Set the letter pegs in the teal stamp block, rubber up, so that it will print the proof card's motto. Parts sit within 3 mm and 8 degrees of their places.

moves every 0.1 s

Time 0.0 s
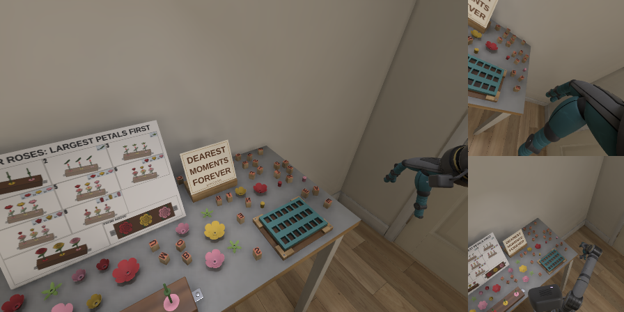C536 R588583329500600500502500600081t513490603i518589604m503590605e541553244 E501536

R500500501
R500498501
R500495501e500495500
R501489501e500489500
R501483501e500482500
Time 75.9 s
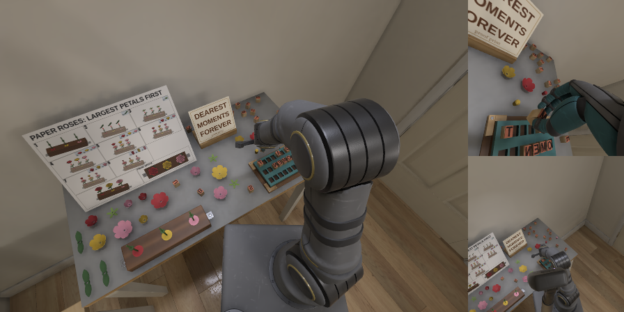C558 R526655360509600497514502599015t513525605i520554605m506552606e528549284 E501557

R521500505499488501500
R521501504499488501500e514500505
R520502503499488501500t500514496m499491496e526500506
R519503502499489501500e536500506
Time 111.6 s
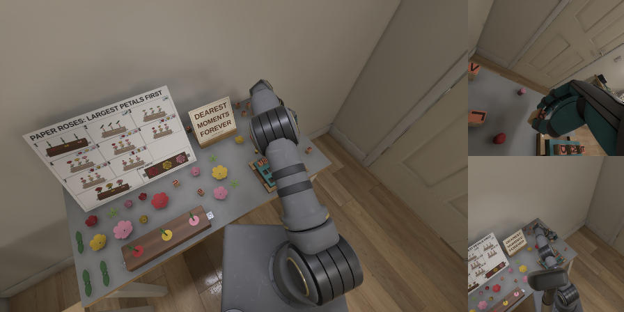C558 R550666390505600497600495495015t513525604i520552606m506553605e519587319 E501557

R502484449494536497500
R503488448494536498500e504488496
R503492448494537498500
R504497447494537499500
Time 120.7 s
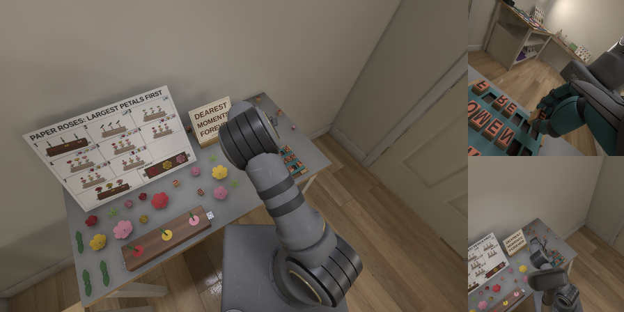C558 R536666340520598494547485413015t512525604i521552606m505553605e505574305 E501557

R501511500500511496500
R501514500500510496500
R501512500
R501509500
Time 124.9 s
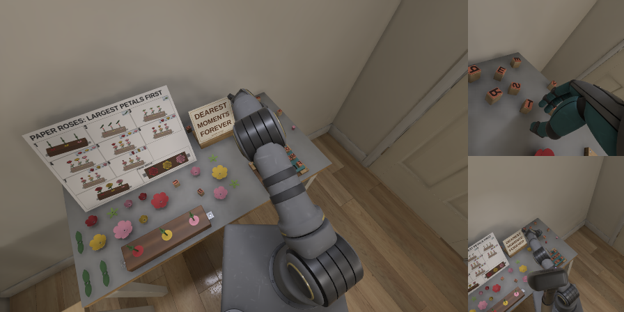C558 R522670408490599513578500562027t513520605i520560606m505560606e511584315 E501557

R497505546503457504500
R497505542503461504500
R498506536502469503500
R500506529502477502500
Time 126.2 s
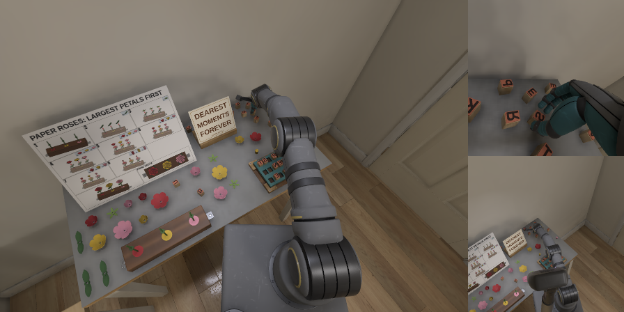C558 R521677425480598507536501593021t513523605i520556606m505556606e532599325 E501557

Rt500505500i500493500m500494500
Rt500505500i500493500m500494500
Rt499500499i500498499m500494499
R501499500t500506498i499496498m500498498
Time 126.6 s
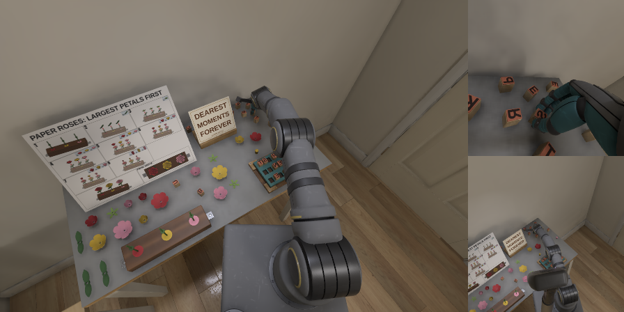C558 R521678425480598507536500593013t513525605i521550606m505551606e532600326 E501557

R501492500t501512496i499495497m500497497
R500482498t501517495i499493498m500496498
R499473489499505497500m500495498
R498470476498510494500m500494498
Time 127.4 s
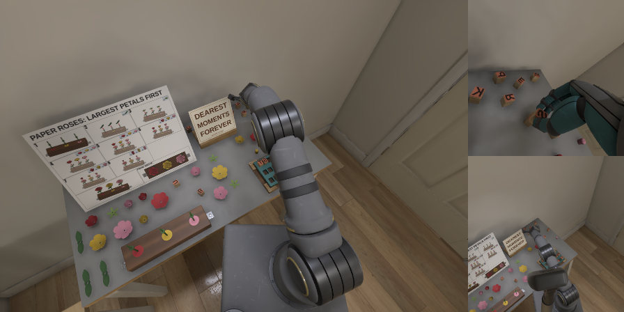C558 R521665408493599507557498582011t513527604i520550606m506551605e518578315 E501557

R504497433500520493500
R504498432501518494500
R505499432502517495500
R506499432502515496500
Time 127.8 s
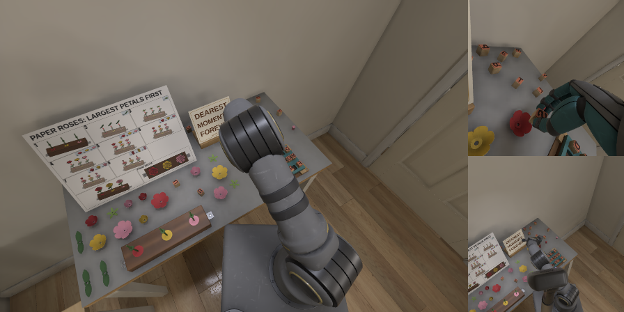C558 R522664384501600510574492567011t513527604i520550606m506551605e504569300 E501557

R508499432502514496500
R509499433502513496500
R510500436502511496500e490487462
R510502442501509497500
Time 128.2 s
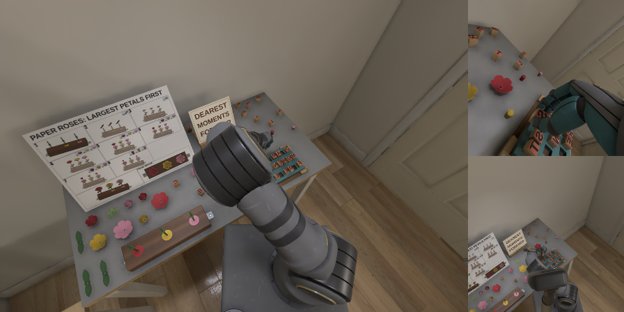C558 R525664360507599512583487554011t513527604i520550606m506551605e498564285 E501557

R510505453501506498500
R509506466
R506505481500501499500
hold
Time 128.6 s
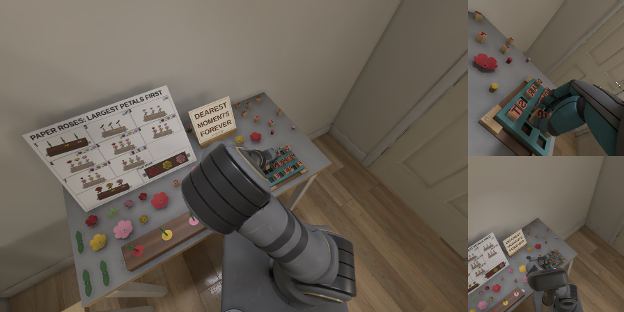C558 R527666347509599513586485550011t513527604i520550606m506551605e496562277 E501557

R502501498
hold
hold
R500506500500503500500t503514495
R499512500501505499500
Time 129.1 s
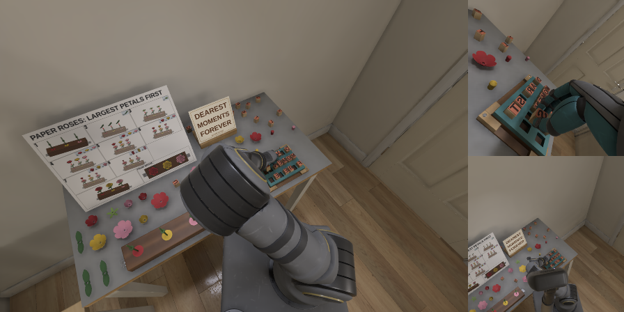C558 R528666346510599513586485549011t513527604i520550606m506551605e496562277 E501557

R500515500501505499500
R501513500
R501509500
R501506500
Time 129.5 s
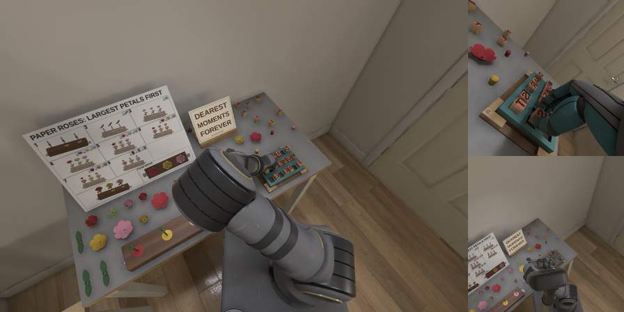C558 R527671346512598513588484545011t514527604i520551606m506551605e492567279 E501557

R499503500
R498501501500500501500
R499500501501500504500
R502501501502500508500
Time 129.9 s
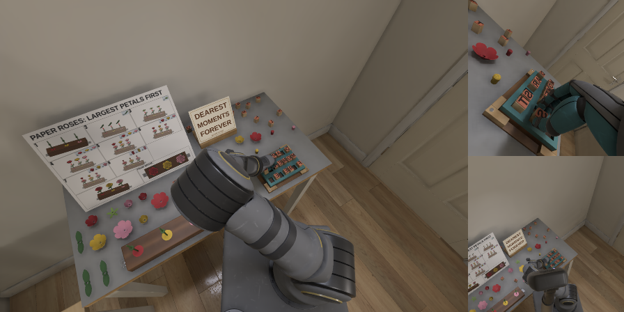C558 R527672346510599513588485545011t514527604i520551606m506551605e492567279 E501557

R504502499503500512500
R505503499503500514500
R504505499503500512500
R504506499502500509500
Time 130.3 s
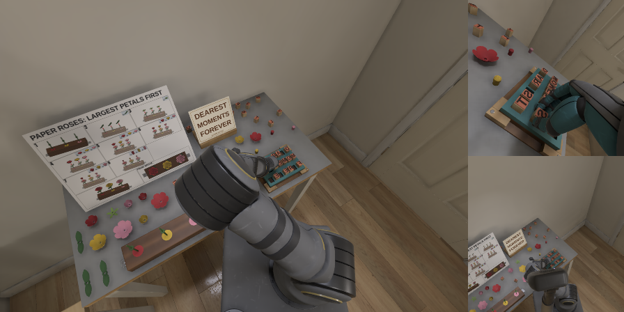C558 R527673346495598517589497545011t514527604i520551606m506551605e493565279 E501557

R503505499502500505500
hold
hold
hold
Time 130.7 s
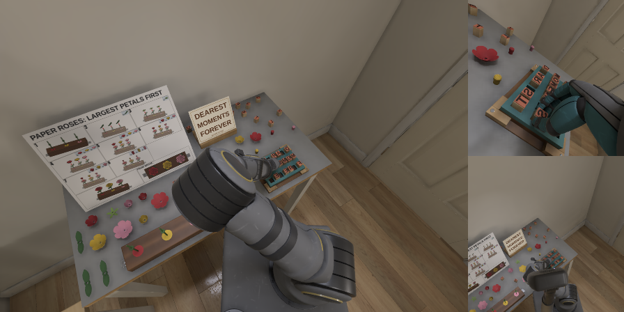C558 R528674345491598519590500545011t514527604i520551606m506551605e492567279 E501557

Rt501510497i499494498m499495498
R501499501t500503499i500498499m500498499
Rt500499500i500501500m500501500
Rt500499500i500501500m500501500
R501499500t500499500i500502500m500502500
R501497500t500498500i500503500m500503500
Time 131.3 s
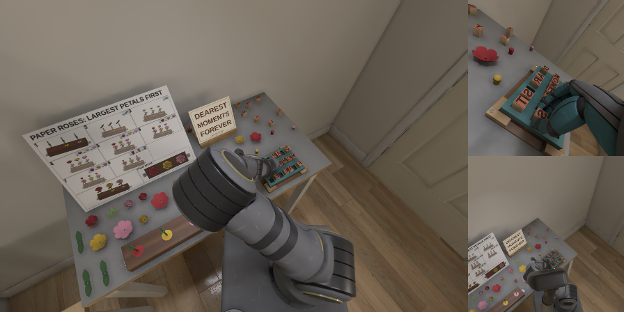C558 R528674346491598519590500545016t514525604i521553606m506554606e492566279 E501557

R501490500t500495500i500506500m500505500
R500484503t500497500i500503500m500502500
R499483515499498500500t499493500i500506500m500506500
R499486531498495499500t499495500
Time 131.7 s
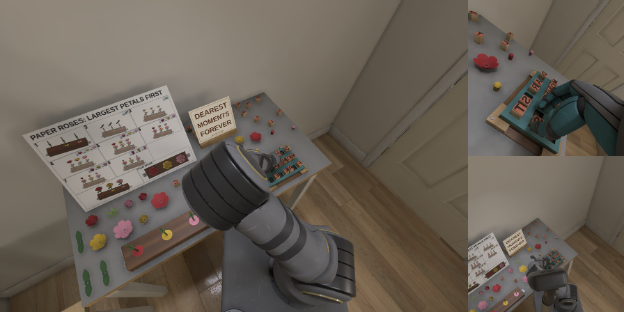C558 R528669348491598518589500546027t513520604i521559606m506559606e496562279 E501557

R498492548497491498500
R497497559497488498500
R496501564497485498500
R496502566497484498500
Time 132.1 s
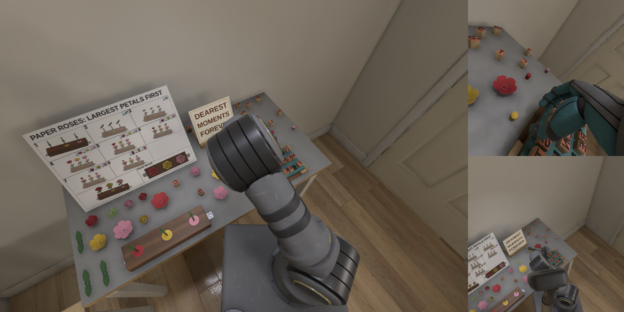C558 R526668368492599513581499559032t513517604i521561606m506561606e502564291 E501557

R496503566497484498500
R496504565498484498500
R496506565498483498500
R496507564498483498500
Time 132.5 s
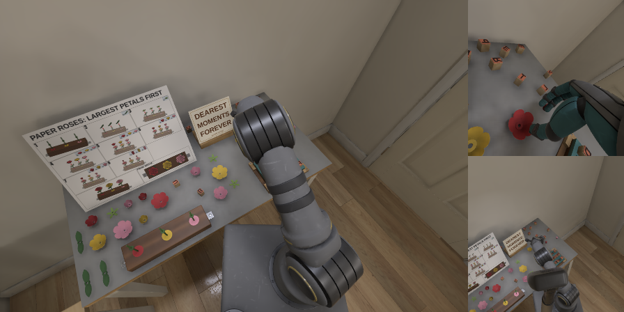C558 R525670392493600507568499573032t513517604i521561606m506561606e511571306 E501557

R496507561498484499500
R496507556498485499500
R498507545499489499500
R500507534500493500500
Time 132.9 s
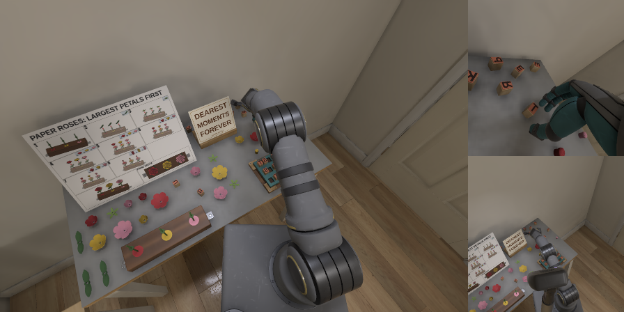C558 R524672410495600503555500583032t513517604i521561606m506561606e521583318 E501557

R500505519
hold
hold
hold
R500500500
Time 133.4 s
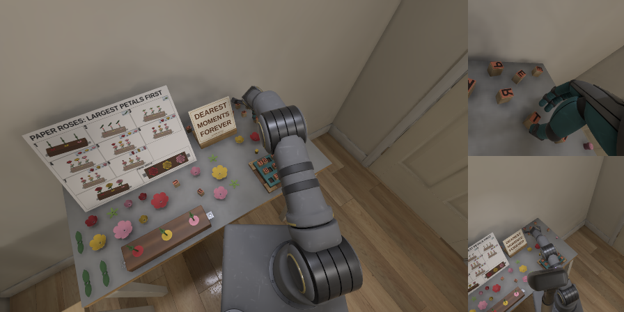C558 R524673414494600504554500584032t513517604i521561606m506561606e523587321 E501557

R500501500
R501507500
R501512500t500503500i499496500m500496500
R502514500t500505500i499494500m500494500
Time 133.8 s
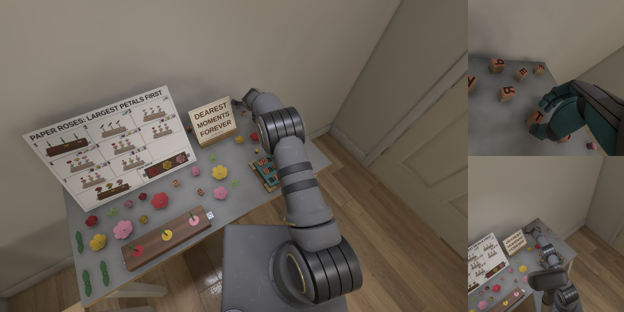C558 R524676414494600504554500584029t513518604i520559606m506560606e523589321 E501557

R501511500t500505500i500493500m500494500
R501506500t500505500i500493500m500494500
Rt500504500i500493500m500494500
Rt500504500i500493500m500494500
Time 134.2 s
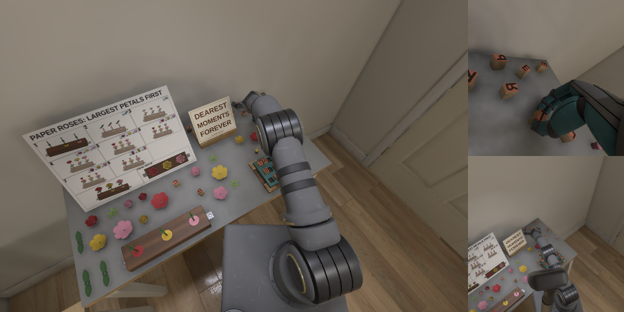C558 R524678414494600504554500584017t513522605i520552606m506553606e523591322 E501557

Rt500501500i500497499m500499499
Rt501507498i499496498m500498498
R501499500t501513496i499495497m499496497
R501491500t502515495i499493497m499494497
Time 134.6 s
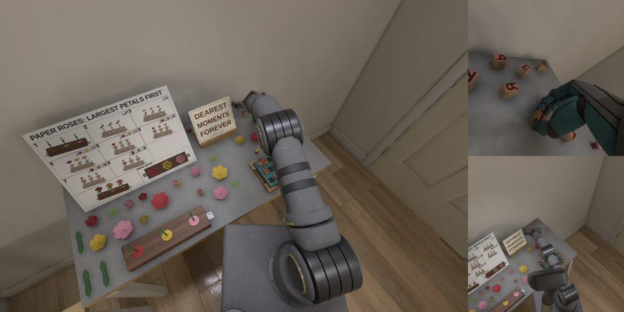C558 R524678414494600504554500584016t513523604i520551605m505552605e523591322 E501557

R501482498500498500500
R502474489502491500500t501513496m500493498
R504471477503483501500t501511497i498494498m500494498
R507475462505474502500t500508498i498494499m500496499
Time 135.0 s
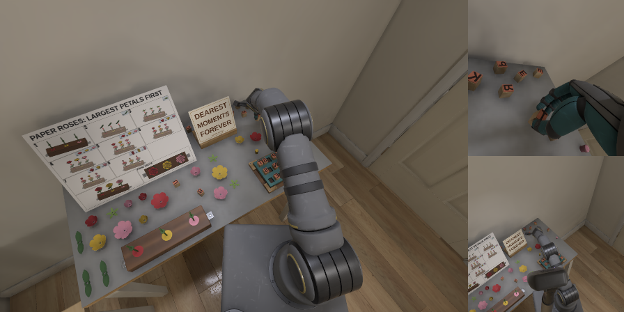C558 R525669409493600506542498591015t513524604i521551605m505552605e524581318 E501557

R509482450505467503500t501510497m500495498
R510489442505463503500t501512497i498492498
R509493439505463503500t501514497i498491497m500494498e530464474
R510495437505464504500e529472476
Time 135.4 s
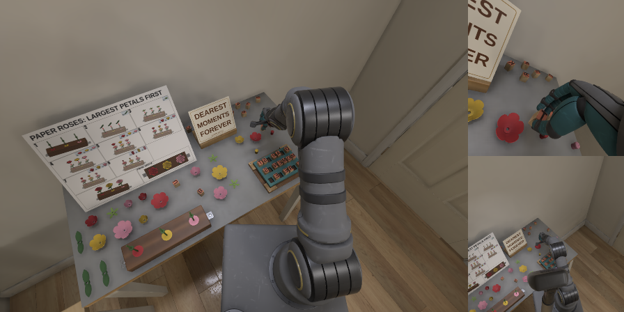C558 R528665389487599509500491600015t512524604i520551606m505551605e532565308 E501557

R509497435504465505500e527478478
R510497433503467505500t502514496
R510497433502469505500
R509498435501472505500
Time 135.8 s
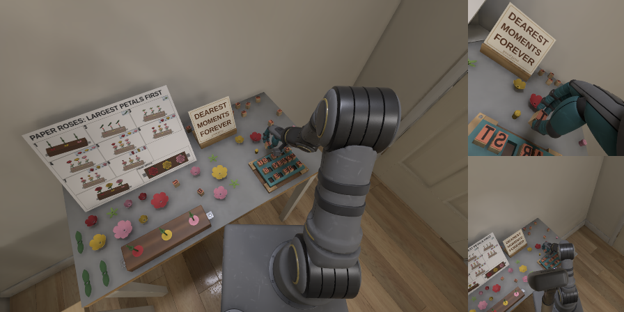C558 R531664366479598507462485591015t512524605i520551606m505551605e540557300 E501557

R509501440501475504500
R507505452500479503500
R505507465500484502500
R503506480499490502500
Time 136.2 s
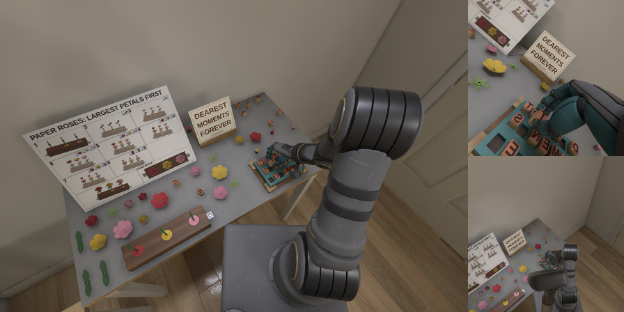C558 R533665349475597502442483580015t512524605i520551606m505551605e545555298 E501557

hold
Rt501510497i499493498m500497499
hold
hold
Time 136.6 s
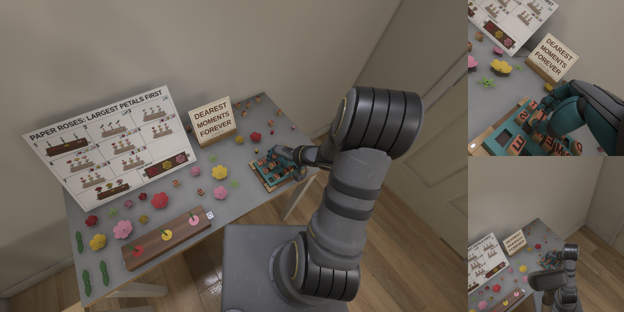C558 R533666348474597501440483578016t512523604i520551606m505551605e546556298 E501557

hold
hold
R500500501
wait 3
R501506501500505502500
R501512501500508504500
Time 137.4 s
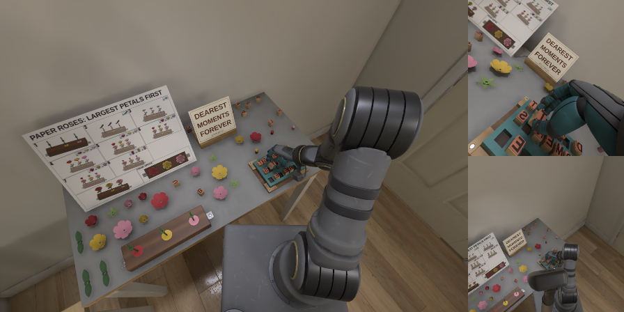C558 R533666348473596501441483579016t512523604i520551606m505551605e546556299 E501557

R500515501500508504500
R500513501500504502500
R500509500
R501505500
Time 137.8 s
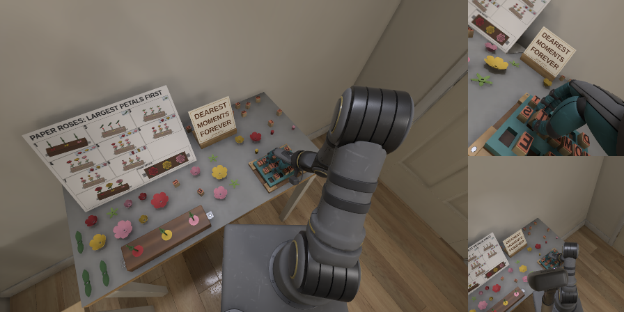C558 R533671349470595503448481583016t512523604i520551606m505551605e547559303 E501557

R502502500
R503501500500500499500
R502501500499500496500
R500501500498500492500
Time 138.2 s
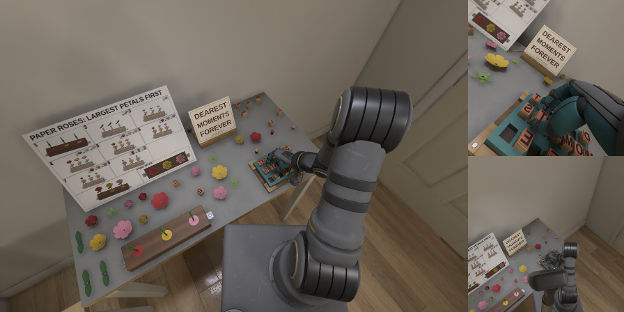C558 R533672348472596503447482583016t512523604i520551606m505551606e547560303 E501557

R497501501497500488500
R496502501496500487500
R496504501496500488500
R497504501497500491500
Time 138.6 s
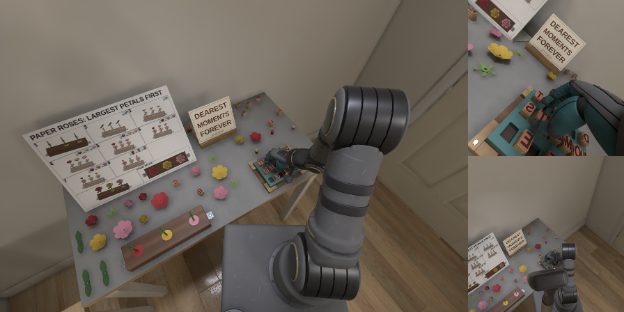C558 R533673349486599499446493584016t512524604i520552606m506552606e543557300 E501557

R498503501
hold
Rt502511497m500496498
Rt502513497i498492497m500495498
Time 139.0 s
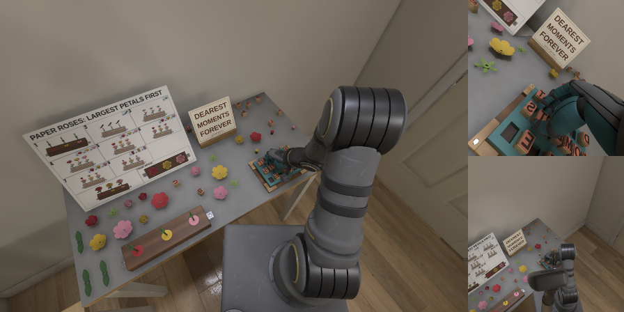C558 R532673349490599498446497584015t513524604i520552606m506551605e542557300 E501557

Rt502514496i498491497
hold
Rt502512497i499493498
Rt501505499i500497499m500498499
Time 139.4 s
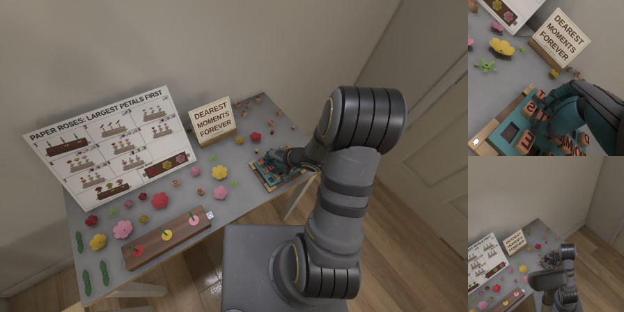C558 R532673349490599498446497584015t513523604i520551606m506551605e542557300 E501557

R500500500t500499500i500501500m500501500
Rt500499500
Rt500499500i499502500m500502500
R500499501t500498500i500502500m500503500
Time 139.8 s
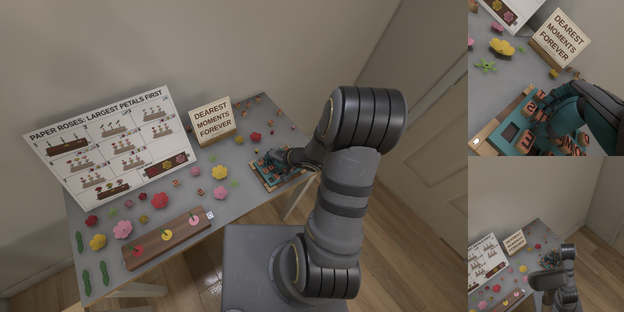C558 R532673349490599498445497584019t513521605i520553606m506552605e542557300 E501557

R500498501t500496500i500505500m500507500
R500492501t500495500i500506500m500509501
R500485501t500501500i500502500m500507501
R503481512500506500500t500498500i500504500m500507501
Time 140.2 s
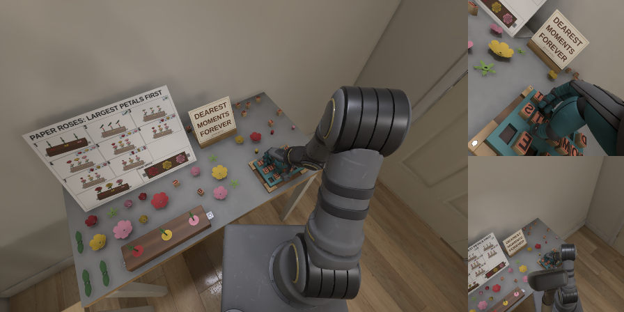C558 R532671349490599498445497584029t513518605i520558606m506559605e542555298 E501557

R507481526499515501500t500499500m500502500
R511488543499524501500t500499500
R514496554499530501500
R515502560499534501500
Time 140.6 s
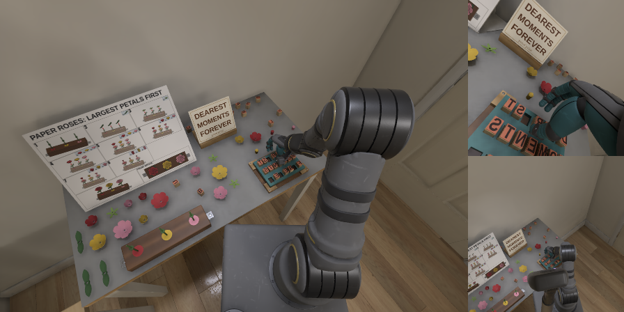C558 R535666362489599499467497594032t513517605i520561606m506562605e541555297 E501557

R516504563499535501500
R515504563499536502500
R516503563500536502500
R516504562500537502500
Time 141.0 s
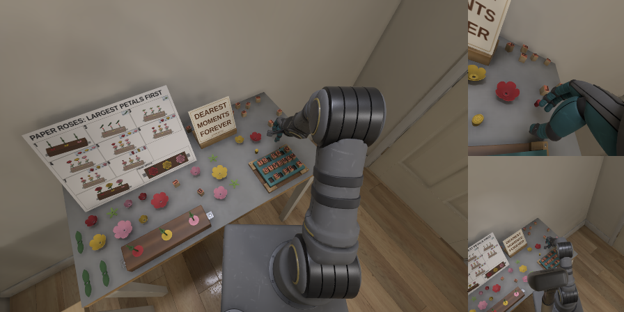C558 R541668384487599502510499599031t513517605i520561606m506561605e540562306 E501557

R516504562501537502500
R516505562501537503500
R516505561502537503500
R514507557502536503500e493551529
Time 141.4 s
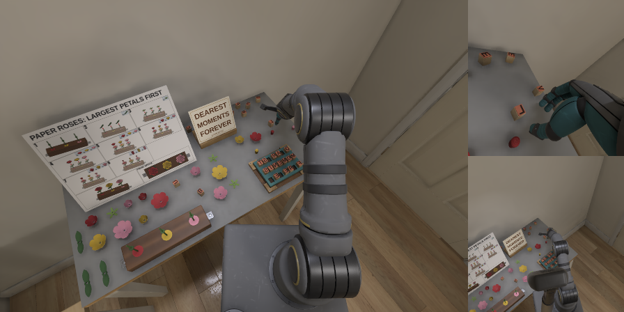C558 R546669406485599509553500585031t513517605i520561606m506561605e538575317 E501557

R512509552503534502500e493558527
R510510542502529501500
R508510531502522501500
R505508518501514500500
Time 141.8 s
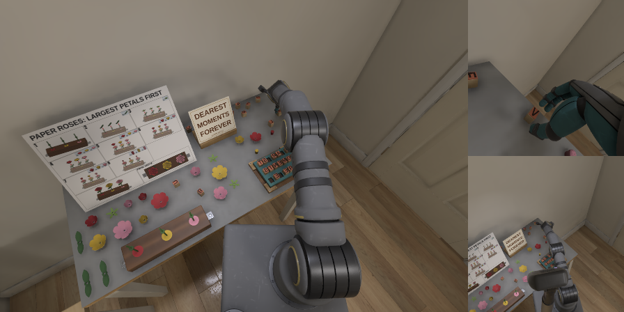C558 R550672422488598516580501560031t513517605i520561606m506561605e537595325 E501557

hold
hold
R500500500501500500500
hold
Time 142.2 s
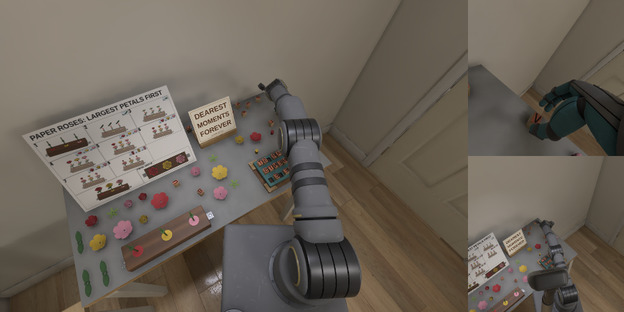C558 R551674424489598517584500555031t513517605i520561606m506561605e536601326 E501557

hold
R501499500
hold
R501502500
R501508500
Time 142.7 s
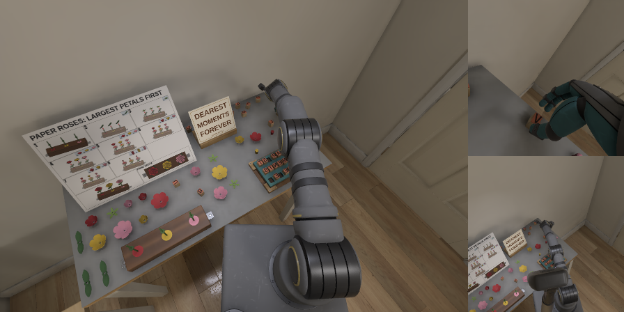C558 R551674424489598517584500555031t513517605i520561606m506561605e536601326 E501557

R501513500t500506500i500493500m500495500
R501513500
R501510500t500506500i500492499m500495500
Rt500505500i500492499m500494500
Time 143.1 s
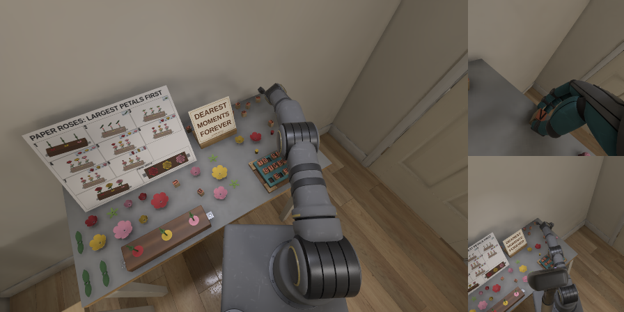C558 R551678424489598517584500555019t513523605i520554606m506556605e536604326 E501557

Rt500505500i500493500m500494500
Rt500499500i500499500m500494500
R500497500t500504499i499498499m500499499
R500489500t501511497i499495498m499497498
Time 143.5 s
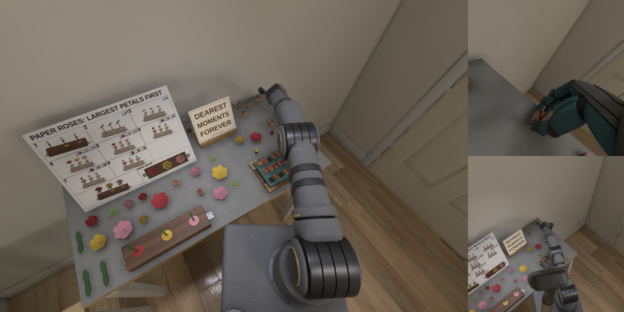C558 R551678424489598517584500555017t512522605i520552606m506553606e536604326 E501557

R500481497500498500500t501517495i499493497m499496497
R499475490500493500500t502516495m499494497
R499476480500486500500i498492497
R499482468500480500500m500493498
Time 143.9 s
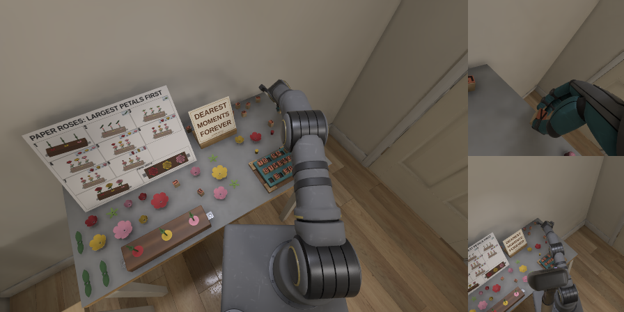C558 R550670420487598516577500564015t512525604i520552605m505553605e536593324 E501557

R500489460500477500500
R500497457500476500500
R500502461500479500500
R500507469499483500500
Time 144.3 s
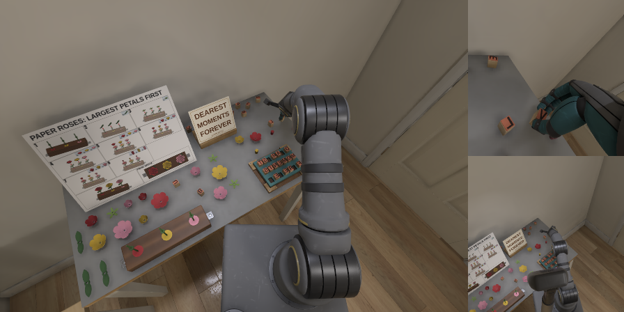C558 R550669406483598513557498582015t513525604i520552605m505553605e538575317 E501557

R500508479499489501500
R500506489499494501500
R500503496
hold
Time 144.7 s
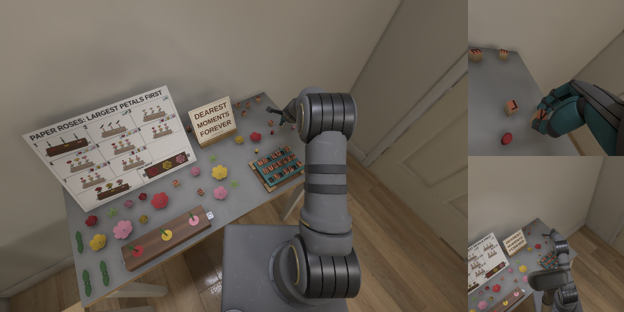C558 R550671402482598511550500586015t513525604i520552605m505553605e539573315 E501557

R500500500499500500500
hold
hold
hold
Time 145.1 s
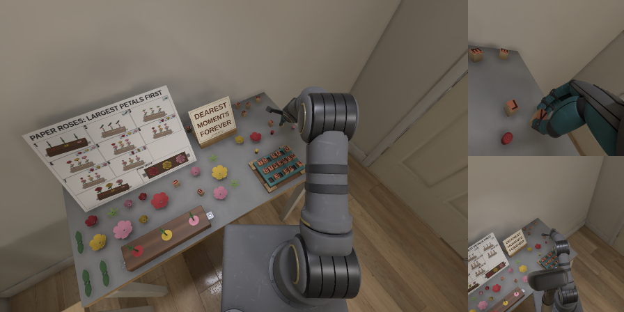C558 R550671402482598510550500586015t513525604i520552605m505553605e540573315 E501557

R500507500500502499500
R500514500500504498500
R499517500501504498500t500515496
R500515500
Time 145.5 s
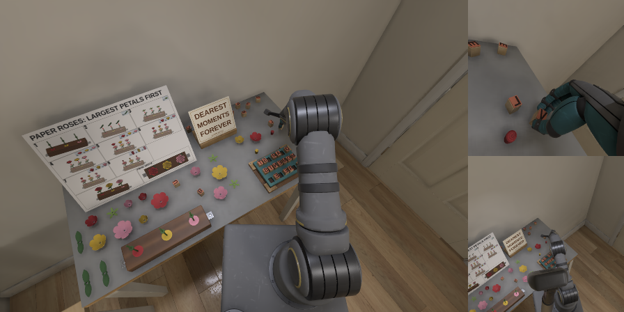C558 R549675402484598511554499584015t512525605i520552605m505553605e535576317 E501557

R500512500
R501509500
hold
hold
